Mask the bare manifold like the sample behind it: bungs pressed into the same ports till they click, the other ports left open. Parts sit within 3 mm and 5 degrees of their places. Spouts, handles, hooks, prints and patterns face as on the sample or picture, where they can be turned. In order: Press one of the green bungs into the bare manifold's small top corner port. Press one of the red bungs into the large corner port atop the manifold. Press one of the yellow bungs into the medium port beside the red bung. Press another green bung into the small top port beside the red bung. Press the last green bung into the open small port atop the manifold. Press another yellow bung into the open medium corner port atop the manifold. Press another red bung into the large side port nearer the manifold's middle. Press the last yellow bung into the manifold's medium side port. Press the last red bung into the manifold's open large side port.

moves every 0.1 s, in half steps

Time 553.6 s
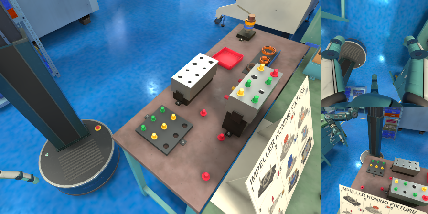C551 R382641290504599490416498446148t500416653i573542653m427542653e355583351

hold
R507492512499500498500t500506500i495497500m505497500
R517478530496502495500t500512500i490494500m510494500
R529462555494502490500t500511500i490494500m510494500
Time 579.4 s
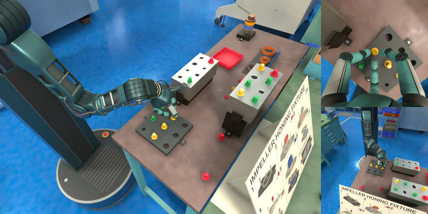C551 R505658373534594502457517411023t500480653i517510653m483510652e421638371

R509524501t500504500i497499500m501499501
R506518500t500506500i496497500m503498501
R504510500t500506500i495497500m504498500
Rt500506500i495497500m505497500
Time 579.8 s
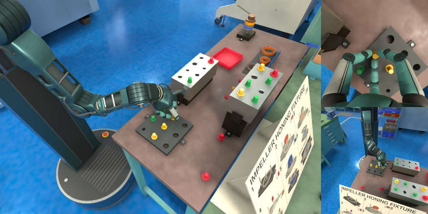C551 R506662373535594502457517411015t500485653i514508653m485508653e420638371

Rt500506500i495497500m505497500
R500496500t500505497i493496496m507496496
R502494499t500515491i480489487m520488487
R502484499t500523484i471483476m530483476
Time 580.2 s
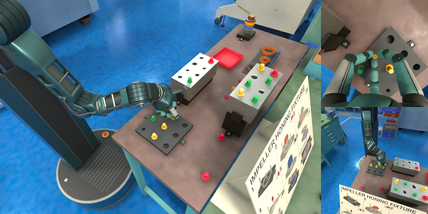C551 R506662373535594501457517411009t500488652i512507652m488507652e421638371

R501470502t500519489i477487483m522488485
R502446516500502500500
R505428533t500517490
R507412549500504500500m521488486
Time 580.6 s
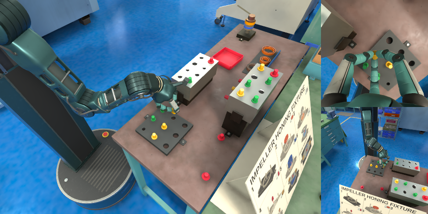C551 R507652376535594501456517412008t500489652i511506652m489507651e425637371

R510408563502506499500
R517410573502506499500
R524418581501506502500
R536432589502508504500
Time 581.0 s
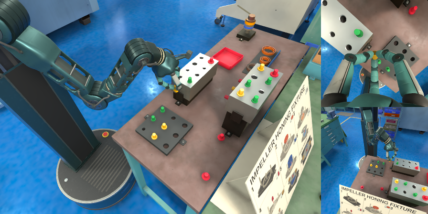C551 R510633390535594500453518414008t500489652i511506652m489507651e437631377

R545450594502508504500
R555468598502508504500
R560480599500508506500t500519489i476485483m522487485
R564490599500508506500t500521487i473484479m525486482
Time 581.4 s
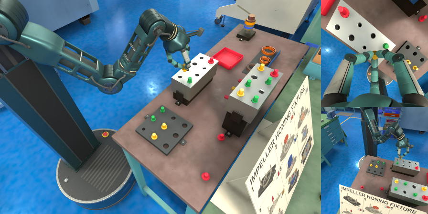C551 R519626408532595499447517417008t500489652i511506652m489507651e449622388

R568496598500508506500t500524485i471482476m528484479
R571504594500506506500t500525483i469482474m529483477
R569508589500506506500
R555510572500504504500i470481474
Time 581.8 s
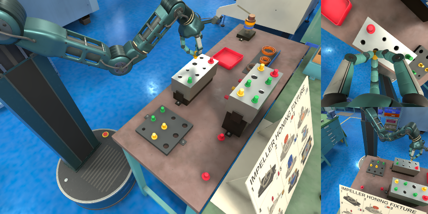C551 R534626430525597497442512420007t500489651i511506651m489506651e458609400

R540512551501502502500
R522514523
R510512504502500499500
R503508497t500522486i472483477m526485481
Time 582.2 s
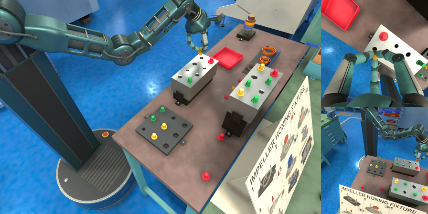C551 R540628437523597497441511420007t500489651i511506651m489506651e461603404

Rt500517490i478486484m520489487
Ri478486484
Ri478486484
Ri478486484
Ri478485484
R502500499i478485484
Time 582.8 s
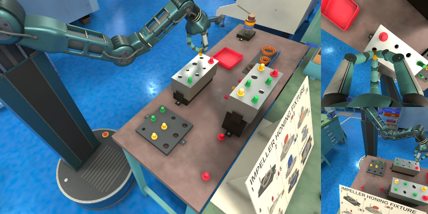C551 R540628437524597497441512420008t500489651i511506652m489507651e461604404

R504502500i478485484
R507504501501500502500i478485484
R507508501i478485484
R506510500i478485483
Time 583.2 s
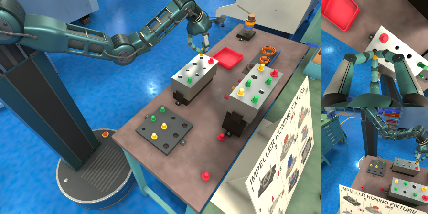C551 R541629437523597497441512420008t500489651i511506652m489507651e461603404

R504514498i478485483
R502514499i478485483m520489487
R500516500i478485483
R500516500i478485483
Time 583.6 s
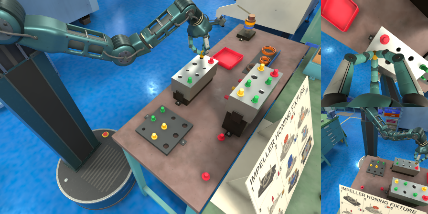C551 R542632437523597497441512420008t500489651i511506652m489507651e461603403

R500520500501500502500i478485483
R500522500t501519489i476484482m521488486
R500530500500500504500t501521487i474483479m524486483
R502534499499500507500t501524485i471481476m527485480
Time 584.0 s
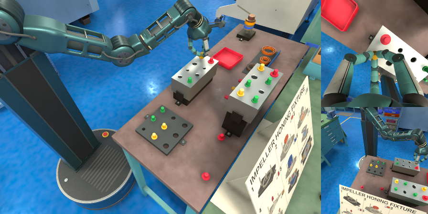C551 R542634437522597498441512420007t500489651i511506651m489506651e461604403

R501540497499500509500t501525483i470480474m528484478
R501544497t500525484i470483476m530483476
hold
hold
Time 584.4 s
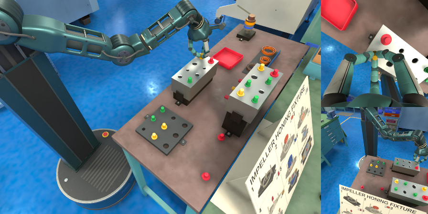C551 R542636437521598498440511421007t500490651i511506651m489506651e461603403

R502524499
R502514499499500507500t500518489i476486483m523486483
R502508499t500507497i491495496m509495496
R502504499t500499500i500500501m500500501
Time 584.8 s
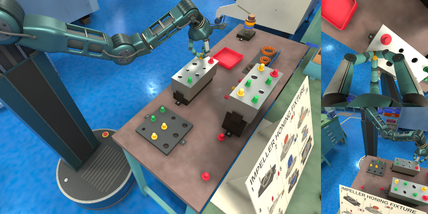C551 R542636437518598498440510420008t500489651i511506651m488507651e462602403

R500500500t500499500i501500500m499500500
R500494500t500499499i501501499m499500499
R498482501t500499499i501501499m499501499
R493470499t500497499i503502499m497502499
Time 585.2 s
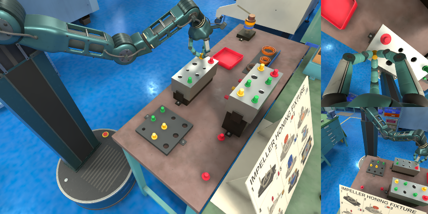C551 R542634437518598498440509420013t500486651i513508651m486508652e462601403

R484462492501500497500t500497500
R474464483500500496500t500496501i502501501
R462472466500498496500t500497501i502501501m499501501
R450480451500496496500t500497501m499501501
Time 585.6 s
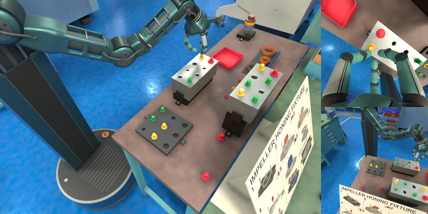C551 R538628435520598498440511420019t500483651i516509651m484509651e460605401

R438488439502496495500i501501501
R428494430501494493500
R421504422499494492500m499500501
R418514417499494492500
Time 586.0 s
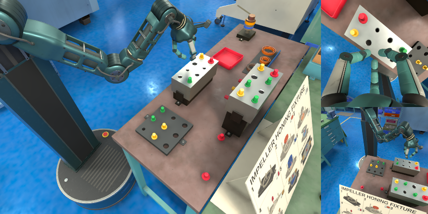C551 R523625419526596500445515418023t500481652i517510653m483510652e452618393

R420524414499492492500t500499500
R421532413499492492500
R425544416499492492500
R428552419498492490500
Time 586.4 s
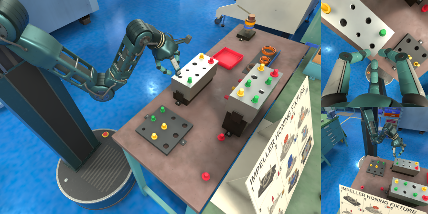C551 R509630404533595501450518416024t500480652i517510653m482510653e437631382

R434564423496492491500
R443572430496494491500
R454576439497494493500
R462572449498496494500
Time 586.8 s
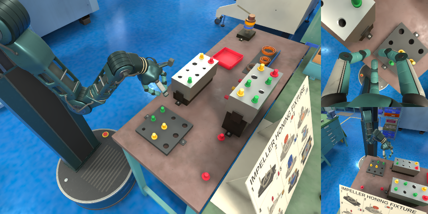C551 R495645388540592502456521412024t500480652i517510653m482510653e415640376

R475560465498496496500
R486546477498498496500
R498530490
R503518497
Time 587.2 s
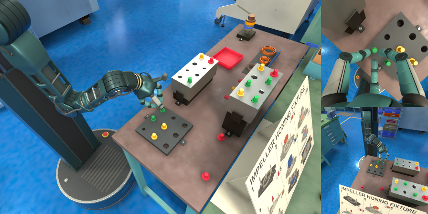C551 R491655382542591502458521412024t500480652i517510653m482510653e405642376

R506508500
hold
hold
R500500500
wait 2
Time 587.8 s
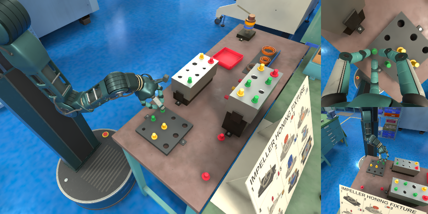C551 R492657382542591502458521412024t500480652i517510653m482510653e405642376

R503510501
R507518501
R509524501
R511524500t500502501i497498500m503498500
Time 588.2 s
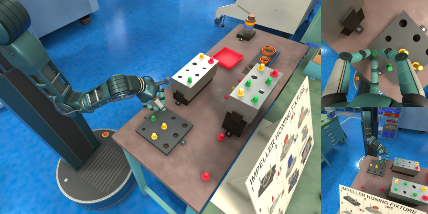C551 R494660382542591502458521412023t500480652i517510653m482510653e405642376

R509518501t500504501i495497500m505497500
R504510500t500505500
Rt500506500i495497500m505497500
R500500500t500506500i495497500m505497500
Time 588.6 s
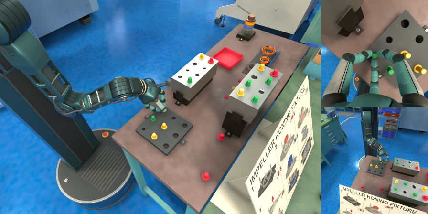C551 R495662382542591502458521412013t500485653i513507653m487508653e404642376

R500496500t500505498i494496497m507496497
R500494500t500514491i481489487m519489487
R502484499t500523485i471483477m530483476
R503470501t500518489i477487483m523487483
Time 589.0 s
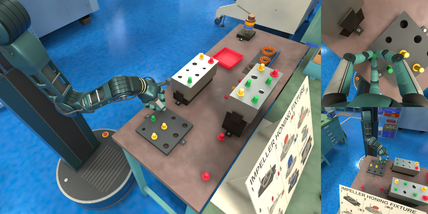C551 R494660382542591502458521412008t500487652i511506652m490506652e405642376

R510448509t500519489i476486482m523487483
R518432518501500502500t500517490i477487483m522488484
R530414531501502502500
R540406540502504504500
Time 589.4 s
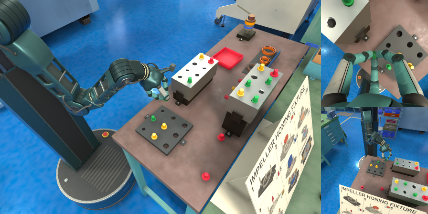C551 R499645387542591501457521412008t500487652i510506652m490506652e416640375

R550406549500504506500
R559414556500504506500
R569430563500504506500
R578448570501504508500
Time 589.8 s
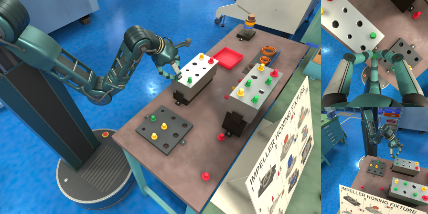C551 R512629399537593500453519413008t500487652i510506652m490506652e438631380

R587468570501504508500t500519489i476486482m523487483
R593482570500504506500t500521487i473484479m526485480
R596494565500504506500t500524485i471483476m529483477
R591502558500504506500t500525484i470482474m530483475
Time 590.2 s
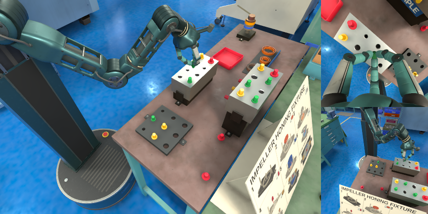C551 R531625413530595499450515415008t500487651i510506652m490506652e453618388

R572510544500502504500
R551514529501502502500i470482474
R529514512
R512512504
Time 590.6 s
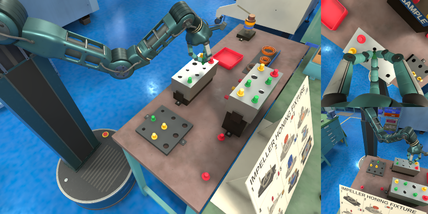C551 R540627418528596499448514416007t500487651i510506652m490506652e460610392

R502510499t500522486i472483477m527484478
Rt500517490i478487484m521488485
Ri478487484
hold
Ri478486484
hold
R502500499
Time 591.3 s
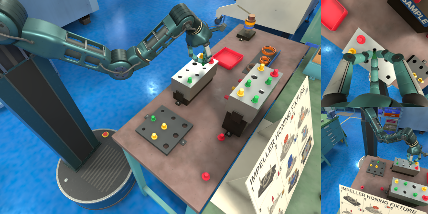C551 R540628418529596499448515416008t500487652i510506652m490506652e459610392

R504502500
R508504499498500501500
R508508499
R506510498
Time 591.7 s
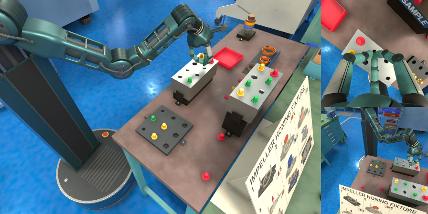C551 R541629418528596498448514416008t500487652i510506652m490506652e460609392

R504512498
R502512499
R500514500
R500516500i478486484
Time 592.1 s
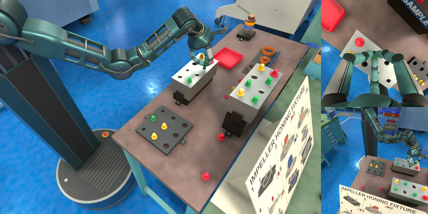C551 R542632418528596498448514416008t500487652i510506652m490506652e459610392

R500520500501500502500i478486484
R500522500502500504500i478486484
R500530500500500506500t500520489i475484481m524486482
R502536499499500509500t500522486i473483477m527484478
